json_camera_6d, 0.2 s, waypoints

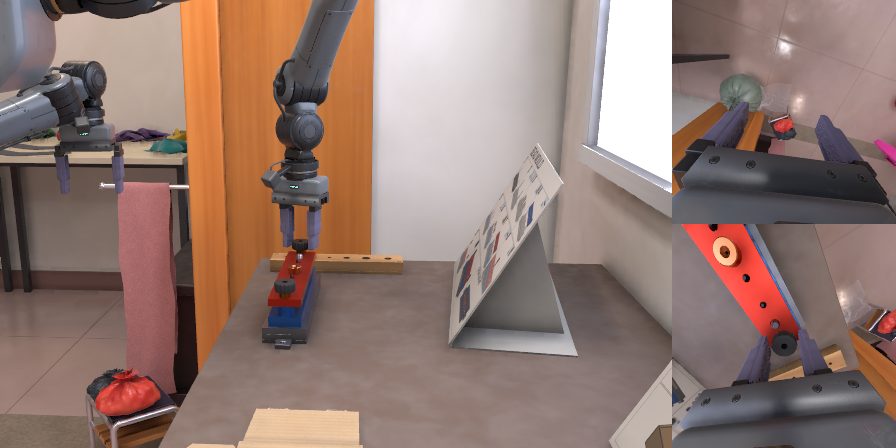R -66 32 1354, 0 97 25, -93 -9 36, 41. L -482 -74 1432, 0 97 25, -100 1 -5, 94. Base. Camera 466, 0 -97 -25
{"right": {"position": [-0.066, 0.032, 1.354], "rotation": [-0.375, 0.229, -0.898, -0.927, -0.095, 0.363], "gripper": 0.041}, "left": {"position": [-0.482, -0.074, 1.432], "rotation": [0.054, 0.249, -0.967, -0.999, 0.013, -0.053], "gripper": 0.094}, "base": [0.000, 0.000, 0.000]}

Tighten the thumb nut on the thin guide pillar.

{"right": {"position": [-0.066, 0.031, 1.355], "rotation": [0.062, 0.251, -0.966, -0.998, 0.010, -0.061], "gripper": 0.048}, "left": {"position": [-0.482, -0.073, 1.433], "rotation": [0.055, 0.249, -0.967, -0.999, 0.013, -0.053], "gripper": 0.094}, "base": [0.000, 0.000, 0.000]}
